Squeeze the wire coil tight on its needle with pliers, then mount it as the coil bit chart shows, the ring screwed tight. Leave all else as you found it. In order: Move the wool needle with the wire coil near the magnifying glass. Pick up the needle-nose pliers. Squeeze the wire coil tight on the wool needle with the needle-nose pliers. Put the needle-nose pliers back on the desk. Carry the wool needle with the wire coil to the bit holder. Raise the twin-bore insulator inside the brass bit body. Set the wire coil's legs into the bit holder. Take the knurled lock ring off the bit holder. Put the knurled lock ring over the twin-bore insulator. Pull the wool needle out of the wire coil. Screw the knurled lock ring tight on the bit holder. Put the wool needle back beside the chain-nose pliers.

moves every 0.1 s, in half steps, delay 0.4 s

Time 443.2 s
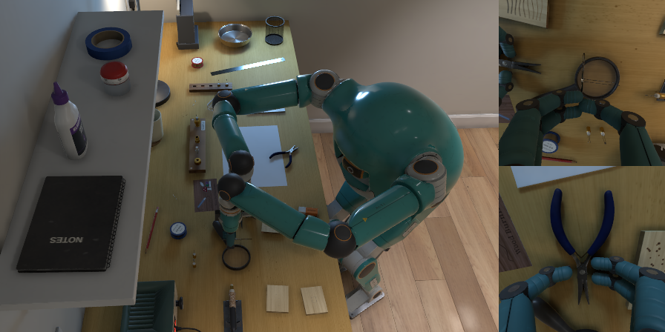C547 R495827503500600500600500496024t500479629i512520630m488520630e482776576 L487812467497600500506500400000t500505632i512493633m488493633e555767438

Rt500505500i500495500m500495500
hold
Rt500503500i500495500m500495500
Rt500502500i500495500m500495500
Rt500503500i500495500m500495500
Rt500498500i500501500m500495500
Rm500498500
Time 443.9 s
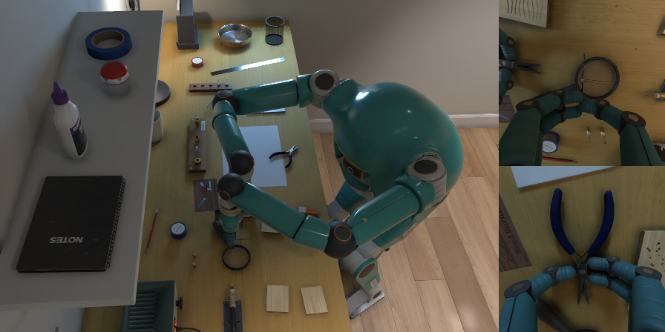C547 R495827503500600500600500496015t500483629i512516630m488516630e482776576 L487812467497600500506500400000t500505632i512493633m488493633e555767438

Rt500501499i500498499m500500499
R500502500t500505498i500496499m500500499
Ri500495499m500498499
R500502500i500496499m500497499
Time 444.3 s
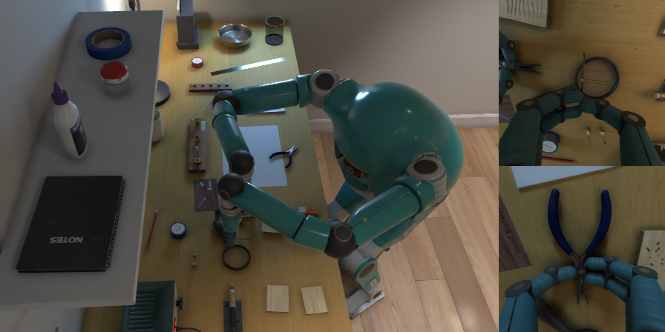C547 R495827503500600500600500496012t500483630i512514631m488511631e482776576 L487812467497600500506500400000t500505632i512493633m488493633e555767438

Rt500504498
Ri500496498m500496498
Rt500505498
hold
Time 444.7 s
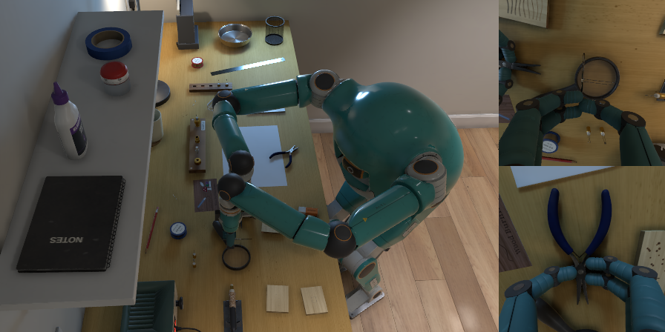C547 R495827503500600500600500496010t500485629i512513630m488511630e482776576 L487812467497600500506500400000t500505632i512493633m488493633e555767438

R500502500
Ri500496499
hold
hold
R500496500
